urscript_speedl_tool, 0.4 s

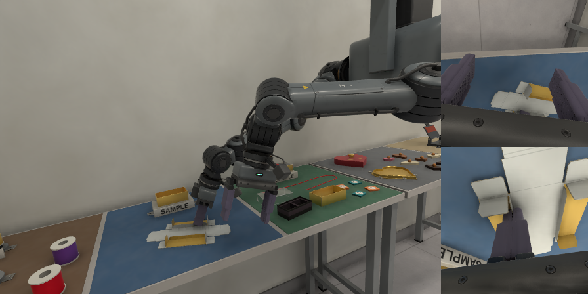R -104 354 648, -37 93 0, 0 0 -100, 0. L 34 268 495, -29 95 -11, -92 -30 -26, 94. Base. Camera 377, -2 19 98, 100 10 0

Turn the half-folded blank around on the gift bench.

speedl(in_tool([0.028, 0.018, -0.012, -0.31, 0.00, -0.75]), a=5) # right
rq_move(255) # right
speedl(in_tool([-0.023, 0.007, 0.033, 0.02, -0.09, 0.73]), a=5) # left
rq_move(138) # left
set_base([0.000, 0.000, 0.000])
